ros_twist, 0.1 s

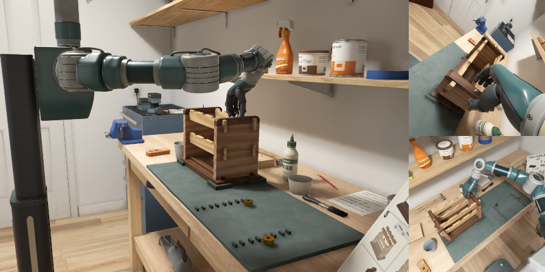R 597 -113 273, 2 0 -100, -11 99 -1, 46, tips 15 16 125, 21 77 125, 4 77 126, -13 77 122, -28 80 109. Base. Camera -15 -1171 448, 41 89 -21, 91 -42 1

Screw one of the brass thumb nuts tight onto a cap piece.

twist: {linear: {x: -0.048, y: -0.111, z: 0.095}, angular: {x: 0.00, y: 0.00, z: -0.23}}
gripper: {position: 0.046}
thumb: {thumb_x: 0.000, thumb_y: 0.000, thumb_z: 0.000}
index: {index_x: 0.000, index_y: 0.000, index_z: 0.000}
middle: {middle_x: 0.000, middle_y: 0.000, middle_z: 0.000}
ring: {ring_x: 0.000, ring_y: 0.000, ring_z: 0.000}
little: {little_x: 0.000, little_y: 0.000, little_z: 0.000}
cmd_vel: {linear: {x: 0.000, y: 0.000}, angular: {z: 0.00}}
